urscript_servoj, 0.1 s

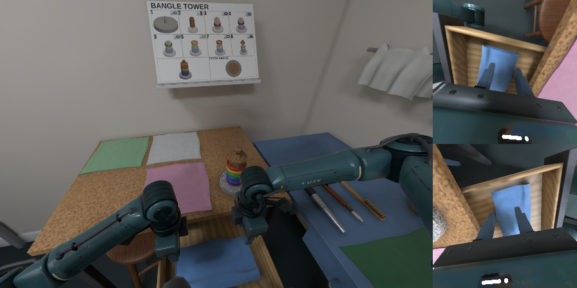R joints 82 46 -104 125 -106 77 -9, 337 -153 817, 0 0 -100, -100 0 0, 42. L joints 43 21 -63 116 51 -113 166, 339 54 814, 0 1 -100, 100 0 0, 42. Torso joints 358. Base. Head -12 35. Camera 115 -18 1304, 80 -17 -57, -21 -98 0
servoj([1.4313, 0.8044, -1.8147, 2.1841, -1.8508, 1.3464, -0.1508]) # right
rq_move(158) # right
servoj([0.7454, 0.3640, -1.0925, 2.0243, 0.8926, -1.9635, 2.9036]) # left
rq_move(157) # left
set_torso([0.358])
set_base([0.000, 0.000, 0.0000])
set_head([-0.2080, 0.6092])

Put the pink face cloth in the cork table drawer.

servoj([1.4756, 0.7406, -1.7674, 2.0961, -1.7629, 1.3795, -0.1946]) # right
rq_move(144) # right
servoj([0.8385, 0.4129, -1.0713, 1.9882, 0.9959, -1.9414, 2.8648]) # left
rq_move(144) # left
set_base([0.000, 0.000, 0.0001])
set_head([-0.2078, 0.6111])
